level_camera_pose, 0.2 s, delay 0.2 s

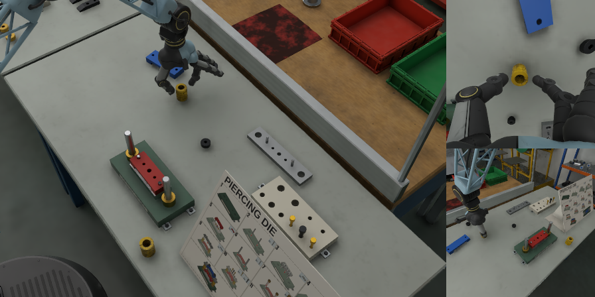R -128 1206 1148, 4 100 0, 88 -3 47, 49, tips 0 -37 176, 30 124 157, 0 35 178, -30 125 157. Base. Camera 2118, 0 80 59, 100 0 0
R468801537504600500588497547049t500500500i500500500m500500500r500500500 B500500500

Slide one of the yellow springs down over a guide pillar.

R468805537504600500588496547039t500505500i500500501m500495500r500499500
